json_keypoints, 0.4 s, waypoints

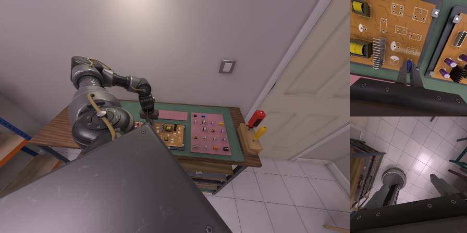R 451 -444 385, 0 0 -100, 0 -100 0, 110. L 275 583 57, 0 0 -100, -74 67 0, 10. Base. Head 54 47. Camera 97 65 684, 40 56 -73, 81 -59 0
{"right": {"points": [450.7, -444.1, 505.4, 450.8, -379.1, 385.4, 450.7, -509.1, 385.4]}, "left": {"points": [274.5, 583.5, 177.3, 263.9, 593.4, 57.2, 286.2, 573.4, 57.3]}, "base": [0.0, 0.0, 0.000], "head": [0.942, 0.813]}

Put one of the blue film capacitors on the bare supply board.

{"right": {"points": [451.1, -444.1, 505.3, 451.1, -379.1, 385.3, 451.0, -509.1, 385.3]}, "left": {"points": [274.3, 583.0, 167.0, 267.3, 589.6, 47.0, 282.2, 576.2, 47.1]}, "head": [0.939, 0.813]}
